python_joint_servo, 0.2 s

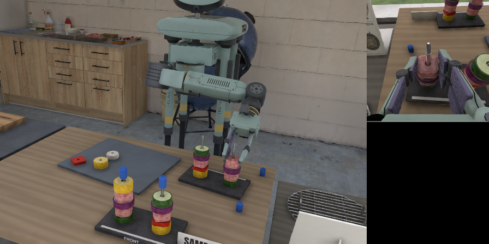R joints 9 107 -92 101 -130 93 98, 802 321 102, 83 -9 -55, -10 -99 0, 35. Torso joints 585. Base. Camera 1672 429 526, -89 -28 -35, -31 95 5
arm.servo_j([0.154, 1.870, -1.602, 1.762, -2.262, 1.627, 1.707])
arm.gripper.move(0.035)
torso.move(0.585)
base.move(0.000, 0.000, 0.000)

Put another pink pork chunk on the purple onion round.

arm.gripper.move(0.052)
